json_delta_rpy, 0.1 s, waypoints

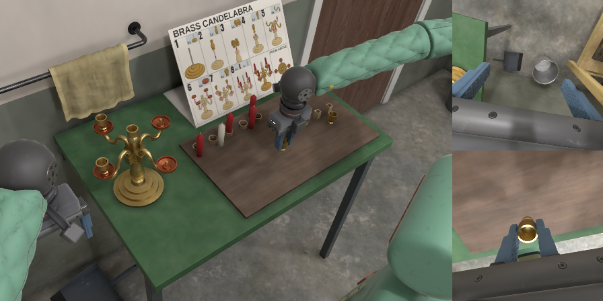R 574 -185 108, 1 0 -100, -5 -100 0, 26. L 500 471 299, 0 0 -100, 0 100 0, 110. Base. Camera 21 532 1019, 50 -46 -74, -62 -79 7

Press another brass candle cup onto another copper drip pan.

{"right": {"position": {"x": 9.1, "y": 49.1, "z": 20.8}, "rotation": {"roll": 0.0, "pitch": 0.7, "yaw": 0.0}, "grip": 0.14}, "left": {"position": {"x": -0.3, "y": -0.2, "z": 0.2}, "rotation": {"roll": 0.0, "pitch": -0.1, "yaw": 0.0}}, "base": {"forward": -0.2, "left": -0.1, "turn_left": 0.0}}
